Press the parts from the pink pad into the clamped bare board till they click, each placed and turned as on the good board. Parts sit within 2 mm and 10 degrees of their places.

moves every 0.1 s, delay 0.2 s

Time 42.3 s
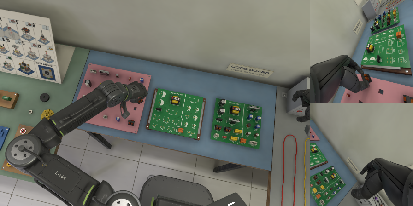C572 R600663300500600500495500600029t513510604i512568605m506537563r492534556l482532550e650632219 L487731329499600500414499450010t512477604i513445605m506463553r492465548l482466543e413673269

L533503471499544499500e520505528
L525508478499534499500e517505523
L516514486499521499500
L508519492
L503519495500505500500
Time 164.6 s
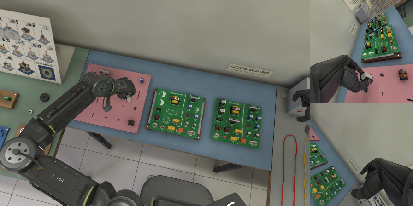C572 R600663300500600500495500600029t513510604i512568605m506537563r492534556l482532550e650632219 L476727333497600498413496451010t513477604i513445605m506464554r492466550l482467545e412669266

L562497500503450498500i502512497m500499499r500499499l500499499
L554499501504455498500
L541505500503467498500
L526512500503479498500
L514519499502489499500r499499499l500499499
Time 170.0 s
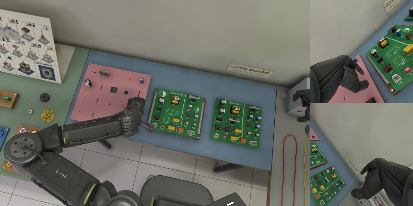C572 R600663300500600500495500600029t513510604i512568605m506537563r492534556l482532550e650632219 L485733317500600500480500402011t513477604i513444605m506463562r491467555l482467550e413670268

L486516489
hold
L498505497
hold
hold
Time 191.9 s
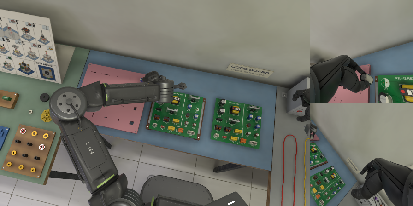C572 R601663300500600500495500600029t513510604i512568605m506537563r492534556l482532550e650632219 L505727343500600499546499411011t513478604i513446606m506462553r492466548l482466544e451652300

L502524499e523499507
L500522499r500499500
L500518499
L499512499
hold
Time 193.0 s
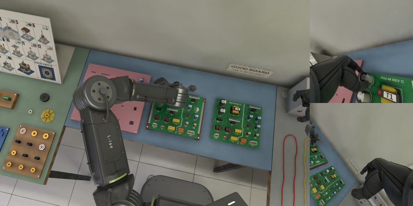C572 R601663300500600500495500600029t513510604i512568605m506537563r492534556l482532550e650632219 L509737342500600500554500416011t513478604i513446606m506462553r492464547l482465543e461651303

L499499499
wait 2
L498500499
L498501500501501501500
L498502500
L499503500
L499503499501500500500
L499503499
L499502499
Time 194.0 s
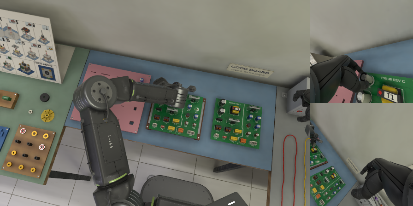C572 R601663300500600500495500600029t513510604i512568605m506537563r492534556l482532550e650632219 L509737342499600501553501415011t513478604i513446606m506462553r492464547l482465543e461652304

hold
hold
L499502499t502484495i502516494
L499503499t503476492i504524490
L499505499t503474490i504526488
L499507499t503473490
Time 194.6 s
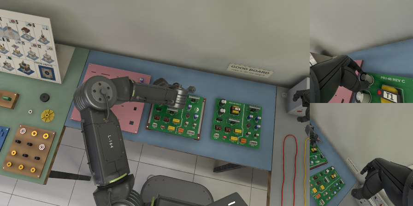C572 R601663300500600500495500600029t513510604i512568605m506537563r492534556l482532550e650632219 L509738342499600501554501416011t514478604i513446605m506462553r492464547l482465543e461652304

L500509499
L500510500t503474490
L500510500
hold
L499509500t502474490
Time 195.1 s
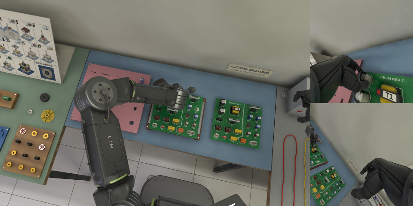C572 R601663300500600500495500600029t513510604i512568605m506537563r492534556l482532550e650632219 L509739342500600502554502416010t514477604i514446605m506462553r492464547l482465543e461653304

hold
hold
L499503499t501480493i502520492
L499498499t500493498i500507498
L499493499t500501500i501500500
L498488499i501499500e499490497
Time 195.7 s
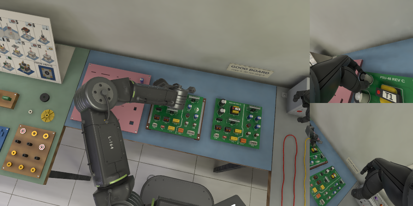C572 R601663300500600500495500600029t513510604i512568605m506537563r492534556l482532550e650632219 L509739342500600502554502416010t513477604i513446605m506462553r492464547l482465543e461653304

L495481502t500501500i501498500
L489477506499499500500t500501500i500498500
L473484517t501503500i501496500
L457494528499497499500t500499500i500499500m500501503r500500502l500501503
L446507536499497499500i499500500m500500505r500501503
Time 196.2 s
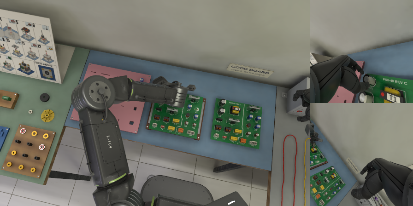C572 R601663300500600500495500600029t513510604i512568605m506537563r492534556l482532550e650632219 L508735343499600501554501416014t513480604i514444605m506462553r492464547l482465543e459650303

L443515538500497500500m500500505r500502504l501501505e469520492
L454518529500498500500m500500505r500501505e477522495
L469516519m500501504l500500502
L483511509m500500502r500500503l500500501
Lm500500502l500500501
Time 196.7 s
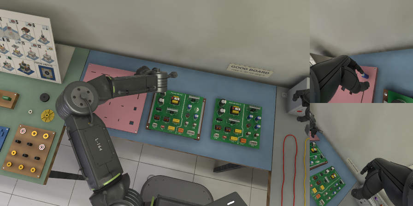C572 R601663300500600500495500600029t513510604i512568605m506537563r492534556l482532550e650632219 L490736355500600499556499417014t513479604i513442605m506463559r492466552l482466548e448654299

hold
Lr500500501
hold
Ll500501501
L500500499
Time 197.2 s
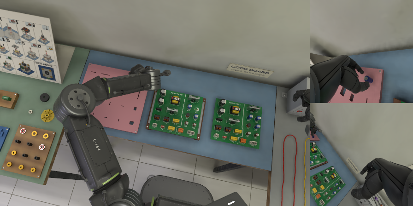C572 R601663300500600500495500600029t513510604i512568605m506537563r492534556l482532550e650632219 L486739357500600500557500418014t513479604i513442605m506464562r492466555l482467549e446656299

L500504499
L500508498500499500500e500510502
L500510498e499514502
L499510499t500498500i500502500e497515501
L499507499t500496500i500505500
L499505499
Lt500496500i500505500
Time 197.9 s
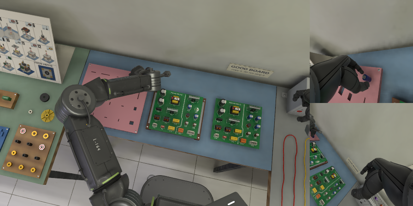C572 R601663300500600500495500600029t513510604i512568605m506537563r492534556l482532550e650632219 L486742357500600500557500418013t513479604i513443605m506464562r492466555l482467550e446659299

Li500505500
Lt499497500i500505500
L500499499t499499500i500502499
L501494499500501500500t500494498i501506497m500500499r500500499l501500499
L502488498500504500500t501489497i502511496m500500497r500500497l501500498
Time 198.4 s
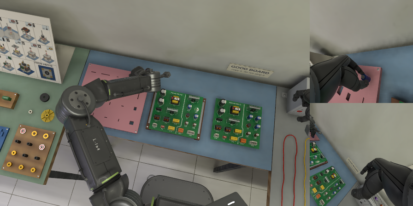C572 R601663300500600500495500600029t513510604i512568605m506537563r492534556l482532550e650632219 L486743357500600500557500418006t513475604i513449606m506463562r492466555l482467550e445661299

L507478495500511500500t502488496i502512496
L512470492500520500500m500500497l501500498
L520465488500531500500t502488496m500500497r500500498l501500498e480489486
L527465484500541500500r500500498e474497483
L531471482500548500500m500500497r500500498l500500498e474504483
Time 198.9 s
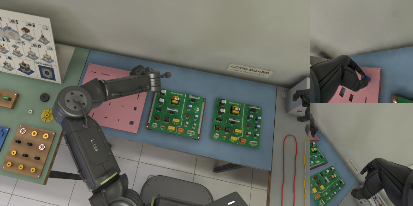C572 R601663300500600500495500600029t513510604i512568605m506537563r492534556l482532550e650632219 L488738356500600500550500413004t513474604i513450605m506463559r492466553l483467548e443659298

L533478481500552500500e476504484
L534487481500553499500t501489497m500500497r500500498l500500498e483503488
L534493480500554499500e490499492
L535497480500554499500e497497497
L535499480500554499500m500499498r499499498l500499499e502498501
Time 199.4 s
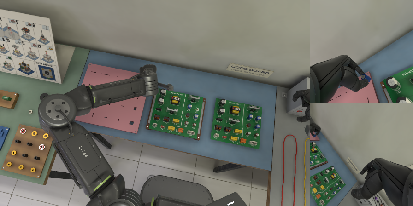C572 R601663300500600500495500600029t513510604i512568605m506537563r492534556l482532550e650632219 L500728350499600499486499401004t513473604i513450605m506463555r492466550l483467545e434658291

L535499480500554499500e503503503
L535499480500554498500e506507506
L535499481500554498500
L536499481500554498500
L536498481500554498500
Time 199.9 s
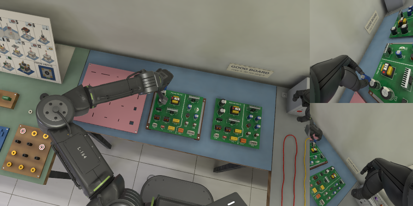C572 R601663300500600500495500600029t513510604i512568605m506537563r492534556l482532550e650632219 L512727343498600499430498428005t513473604i513450605m506462552r491466548l482466544e434658292

L536499480500554498500
L536499480500554498500
L536499480499554498500e539522523
L536499480499554498500e545519523
L536499479499554499500e551516523
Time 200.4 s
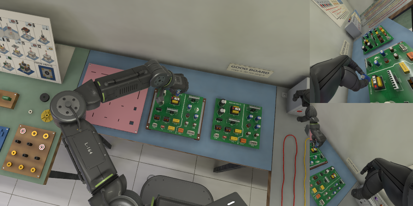C572 R601663300500600500495500600029t513510604i512568605m506537563r492534556l482532550e650632219 L525727336498600500400498491005t513473604i513450605m506462552r491466548l482466544e442664298

L535499479500554499500e555511521
L534499480500552499500e559507518
L529501482500546499500e555506514
L524503486500537499500e548502510
L516509490500525500500e536500506
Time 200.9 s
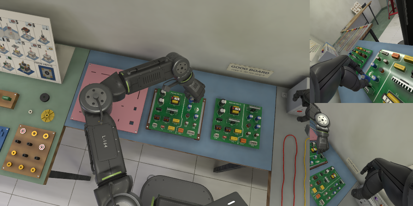C572 R601663300500600500495500600029t513510604i512568605m506537563r492534556l482532550e650632219 L538727329499600500418499557005t513473604i513450605m506462552r491466548l482466544e460670306

L509516494500514500500e524501503
L504522497
L500525498
L499523499
L499518499
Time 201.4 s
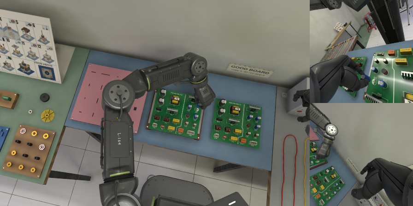C572 R601663300500600500495500600029t513510604i512568605m506537563r492534556l482532550e650632219 L545731325500600500442500582005t513473604i513450605m506462552r491466548l482466544e473671308

L499511499
hold
hold
hold
hold
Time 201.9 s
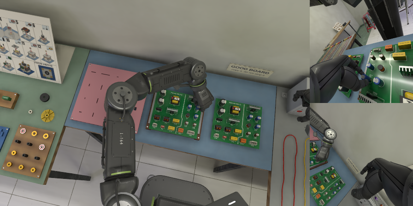C572 R601663300500600500495500600029t513510604i512568605m506537563r492534556l482532550e650632219 L545738325500600500443500582005t513473604i513450605m506462552r491466548l482466544e474674308

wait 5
L499500499500502499500
L499501499500503499500
L499503499500503499500
L499503499
L499504499t500488496r500499499l500499499
L499504498
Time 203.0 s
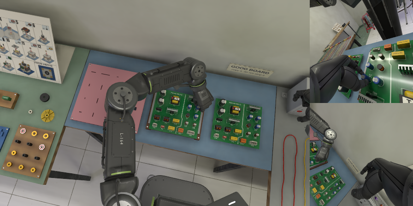C572 R601663300500600500495500600029t513510604i512568605m506537563r492534556l482532550e650632219 L545739325501600500444500583005t513473604i513450605m506462552r491466548l482466544e474675308

hold
hold
hold
L499502499t501486495i503514495r500499500
L499503499t502478491i504522490m500500501
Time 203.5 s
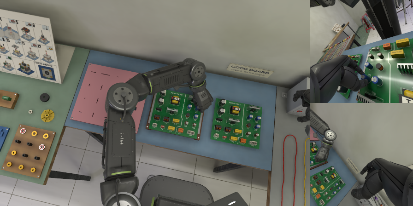C572 R601663300500600500495500600029t513510604i512568605m506537563r492534556l482532550e650632219 L545740325501600500445500583004t513473604i513450605m506462552r492465547l482465543e475676308

L499505499t502476490i504524489
L499507499t503476490i504525488
L499509500
L499510500m500500499
L499510500
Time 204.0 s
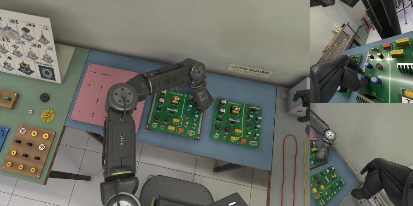C572 R601663300500600500495500600029t513510604i512568605m506537563r492534556l482532550e650632219 L545740325501600500445500583003t512472604i513450605m506462553r492464547l482465543e475676308

hold
hold
L499503499t502482493i504519492
L499498499t501494498i501507498
L499492499t500501500i500499500
L499484499e499488501
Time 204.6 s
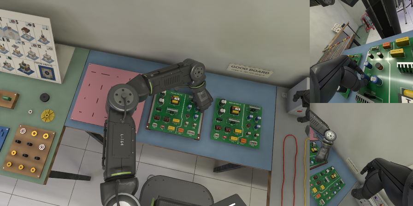C572 R601663300500600500495500600029t513510604i512568605m506537563r492534556l482532550e650632219 L545741325501600500445500584003t513472604i513450605m506462552r492464547l482465543e475677308

L496471498
L492459495t500501500i500499500
L480451490t500505500i500495500m500500502r500501501l500500501
L469448485500500501500t500511500i500489500m500500503r500501504l501502502e463471493
L459452481t500514501i500486500m500503505r500501503l500501504e457464489
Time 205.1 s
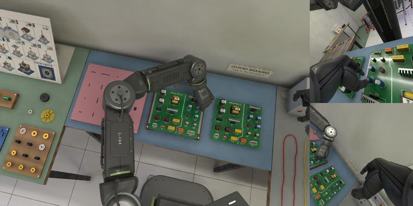C572 R601663300500600500495500600029t513510604i512568605m506537563r492534556l482532550e650632219 L544732324501600500445500583006t513474604i513448605m506462552r492464547l482465543e473672308

L457459480i500489500m499502506r500501506l500501503e457465486
L464472483m499501506r500501504
L474484487m500499504r500501504l500500503
Lt500501500m500499503r500500502
hold
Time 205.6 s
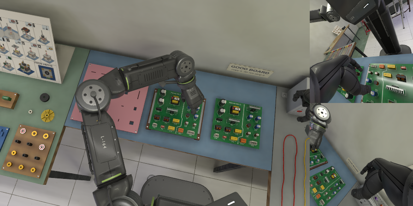C572 R601663300500600500495500600029t513510604i512568605m506537563r492534556l482532550e650632219 L531716318500600501445499583027t512489605i513433605m505464560r492466554l482467547e458660304

hold
Ll501500501
hold
hold
hold
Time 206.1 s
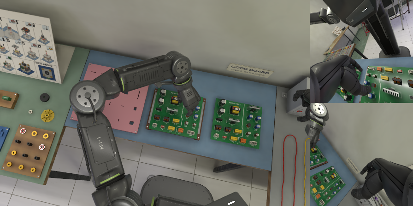C572 R601663300500600500495500600029t513510604i512568605m506537563r492534556l482532550e650632219 L528716317500600500445500584029t512489605i513433605m505464562r492466555l482467549e454659303

hold
hold
hold
hold
L499499499
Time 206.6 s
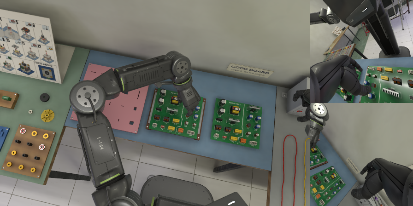C572 R601663300500600500495500600029t513510604i512568605m506537563r492534556l482532550e650632219 L528716317500600500445500584029t512489605i513433605m505464562r492466555l482467550e454659303

done
